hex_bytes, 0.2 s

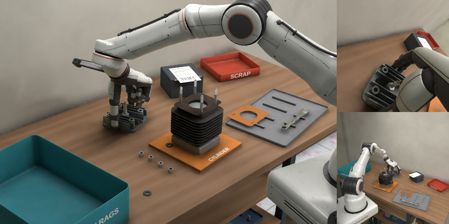R -114 871 1534, -1 100 0, 39 1 92, 116, tips 21 -1 177, 34 136 178, 9 136 178, -14 60 80, -31 60 73. Base. Camera 904, 1 49 87, 100 -2 0

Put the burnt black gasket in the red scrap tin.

8058007C580080080025B80080080080080080080080080080080082680B7E4851800800800
